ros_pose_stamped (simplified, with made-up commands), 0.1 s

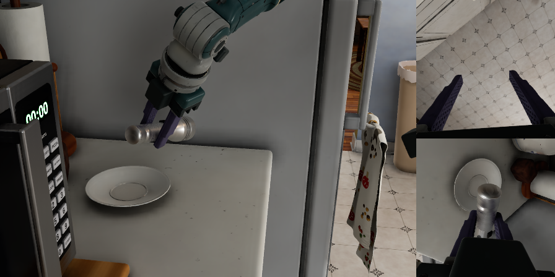R 294 -513 136, 1 -58 -82, 20 -80 57, 28. L 242 0 114, 0 0 -100, -96 -27 0, 80. Camera 664 147 452, -54 -74 -40, -81 59 0
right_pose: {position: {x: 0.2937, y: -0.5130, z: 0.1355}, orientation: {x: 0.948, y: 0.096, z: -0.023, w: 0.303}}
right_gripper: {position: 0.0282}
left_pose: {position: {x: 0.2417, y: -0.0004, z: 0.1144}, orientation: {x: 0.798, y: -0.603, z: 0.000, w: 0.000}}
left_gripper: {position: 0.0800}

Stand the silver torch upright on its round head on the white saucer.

right_pose: {position: {x: 0.3178, y: -0.5271, z: 0.1638}, orientation: {x: 0.939, y: -0.014, z: 0.078, w: 0.333}}
right_gripper: {position: 0.0008}
left_pose: {position: {x: 0.2417, y: -0.0006, z: 0.1144}, orientation: {x: 0.798, y: -0.603, z: 0.000, w: 0.000}}
